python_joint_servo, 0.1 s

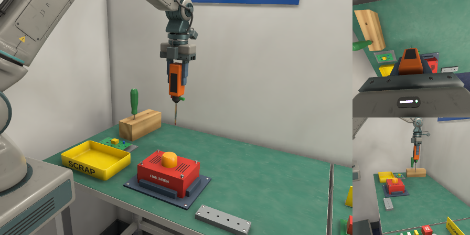R joints 28 33 10 81 -6 66 -8, 595 -210 268, 1 0 -100, -16 -99 0, 42. Torso joints 548. Base. Camera -272 -551 486, 87 34 -35, 38 -93 4
arm.servo_j([0.488, 0.577, 0.171, 1.412, -0.101, 1.155, -0.146])
arm.gripper.move(0.042)
torso.move(0.548)
base.move(0.000, 0.000, 0.000)

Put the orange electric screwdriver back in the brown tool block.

arm.servo_j([0.381, 0.667, 0.169, 1.242, -0.111, 1.235, -0.041])
arm.gripper.move(0.032)
